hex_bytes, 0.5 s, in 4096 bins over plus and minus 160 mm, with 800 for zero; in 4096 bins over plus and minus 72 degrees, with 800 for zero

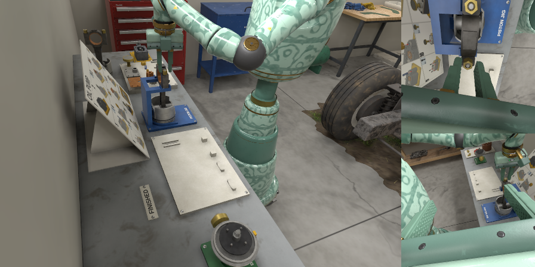R -5 161 1113, 25 40 -88, -95 -6 -30, 110. L -91 380 809, 0 100 0, 98 0 19, 21. Base. Camera 612, 5 63 78, 100 -8 0

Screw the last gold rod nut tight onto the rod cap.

8008008008008008000007F77FD7FF7FD7FE447CE4800800800
